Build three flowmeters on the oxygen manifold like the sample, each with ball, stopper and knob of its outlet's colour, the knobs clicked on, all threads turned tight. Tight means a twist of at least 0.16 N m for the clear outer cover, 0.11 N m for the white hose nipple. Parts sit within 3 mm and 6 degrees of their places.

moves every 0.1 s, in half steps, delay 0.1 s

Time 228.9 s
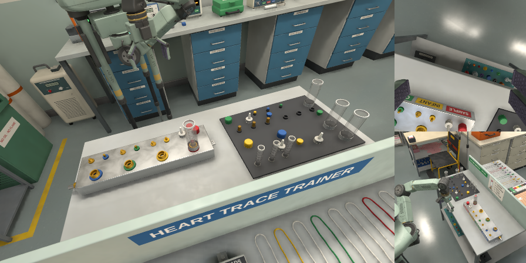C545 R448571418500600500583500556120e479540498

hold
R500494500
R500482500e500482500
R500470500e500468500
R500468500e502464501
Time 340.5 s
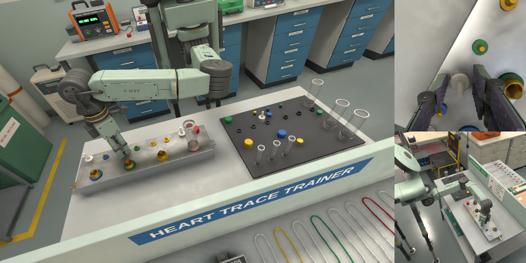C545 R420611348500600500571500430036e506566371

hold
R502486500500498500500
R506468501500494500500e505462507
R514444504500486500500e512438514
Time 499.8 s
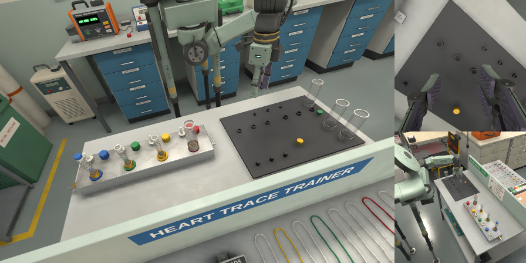C545 R544584380500600500555500583050e574548462

R601506540500482498500e486486567
R603504540500482498500e490498553
R603506540500482498500
R603506540500482498500
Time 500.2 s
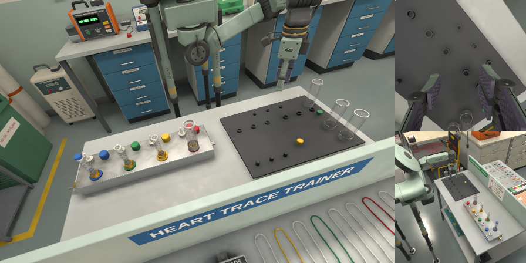C545 R566585389499600500544501590050e572547476

R605508540500480498500
R605506540500480498500
R601508538500482498500
R590514534500484500500e496500512
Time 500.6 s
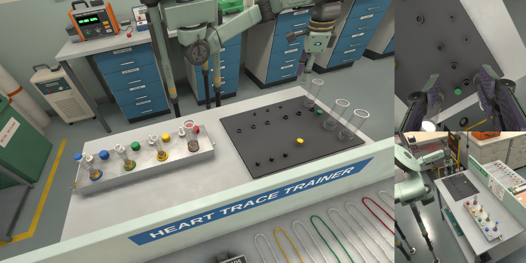C545 R585586396500600500532500595050e571551483

R575520528500486500500e490482511
R550520520500490498500e493482507
R527516510
R510510502
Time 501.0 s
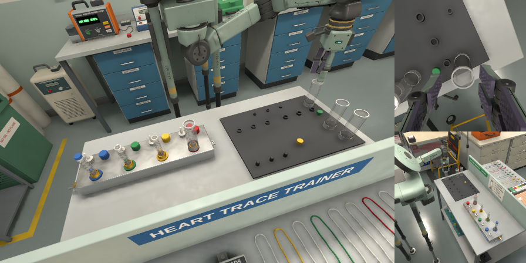C545 R603590404499600500521500598050e570549485

hold
hold
hold
hold
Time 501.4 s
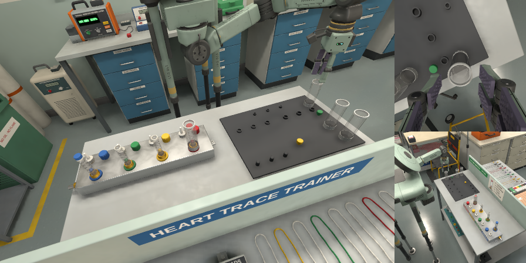C545 R605591404500600500521500598050e570550485

R500520500
R500540500
R500550500
R498544498
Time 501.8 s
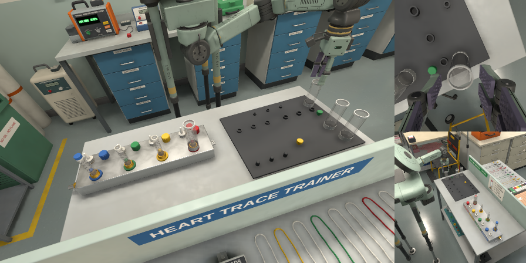C545 R605595404500600500521500598050e571552486

R500540500
R500536500
R500526500
R500516500
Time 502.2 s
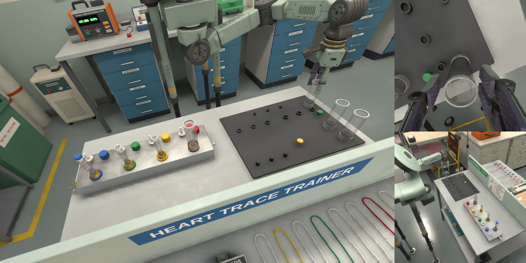C545 R605604404500600500521500598050e572556487

hold
hold
hold
R500500500500500500479
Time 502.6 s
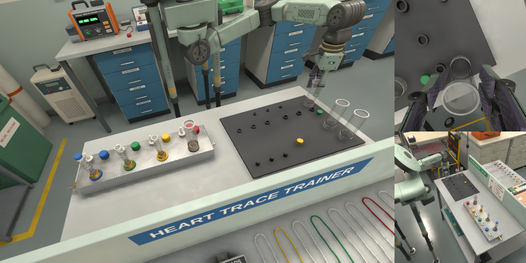C545 R605606404500600500521500598050e572557487

hold
hold
hold
hold
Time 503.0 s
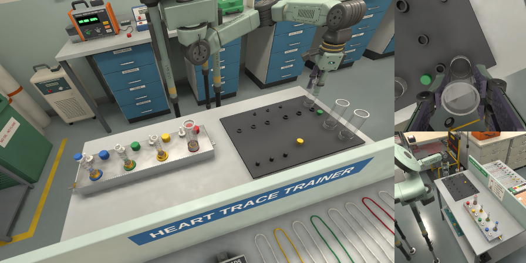C545 R605606404500600500521500598036e572557487

hold
R500500500500500500493
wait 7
R496488499500498500500
R488476496500496500500
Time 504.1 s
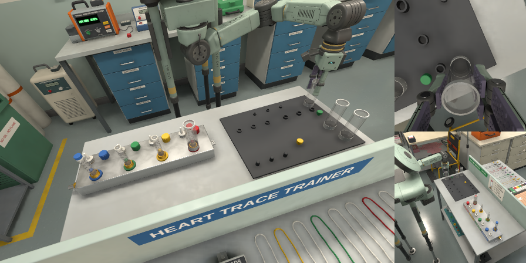C545 R605606404500600500521500598035e572557487

R468464487500488500500
R446458480500482500500
R424458470502474500500
R410464466502468500500
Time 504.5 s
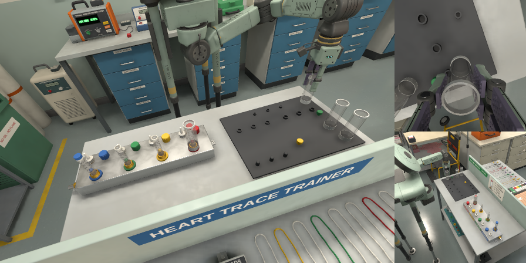C545 R596598401501600500510500599035e571553486

R403466461500466502500
R403468461498464502500
R399466460500464502500e497470469
R401468462500464502500e502482462
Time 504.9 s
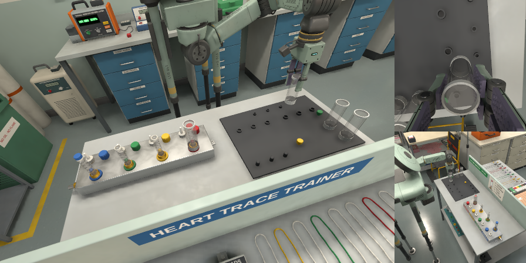C545 R579592394501600500488500599035e569544482

R401468461500464502500e507492455
R401468461500464502500e508496447
R399468460500464500500e512502435
R403468461500466500500e504490434
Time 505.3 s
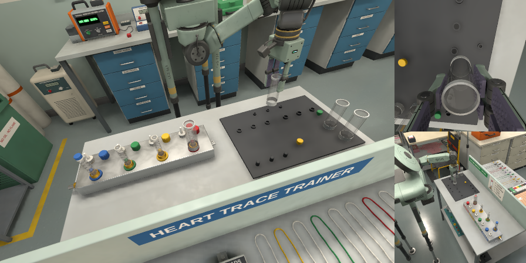C545 R555584384500600500460500592035e570541473

R403468461500466502500e501488429
R401468462500464502500e491476430
R401468461500464502500e487474425
R401468461500464500500e482474422
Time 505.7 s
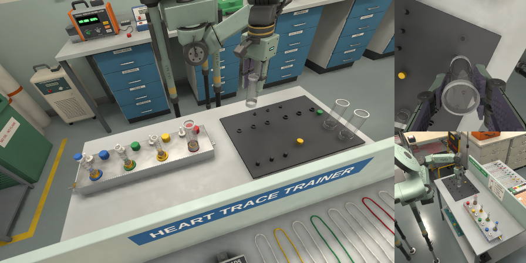C545 R537578377500600500441500581035e570538458

R401468462500464500500e480480418
R401468462498464502500e475482415
R401466461498464502500e472488409
R403470461500464502500e466494406
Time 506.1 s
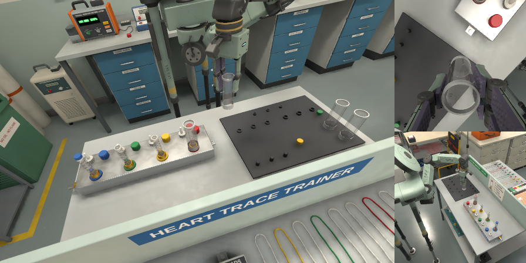C545 R513571368500600500420500560035e565533441

R401470461500464500500e458492405
R399472460500464500500e450492405
R401478462500464500500e447498409
R399488460500462502500e442498416
